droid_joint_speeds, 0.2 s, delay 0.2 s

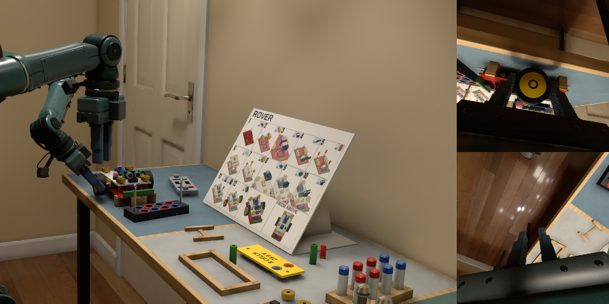R joints 104 101 -91 127 -85 102 72, 281 -424 216, 0 -1 -100, 71 71 0, 21. L joints 83 4 -118 114 -145 88 124, 391 -18 44, 65 1 -76, -1 100 1, 59. Torso joints 396. Base. Camera -58 -1534 471, 48 85 -20, 87 -48 5

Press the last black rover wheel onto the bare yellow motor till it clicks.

[0.00, 0.00, 0.00, 0.00, 0.00, 0.00, 0.00, 0.81, 0.01, 0.02, 0.01, -0.07, 0.01, -0.07, -0.07, 0.56, 0.000, 0.000, 0.000, 0.00]
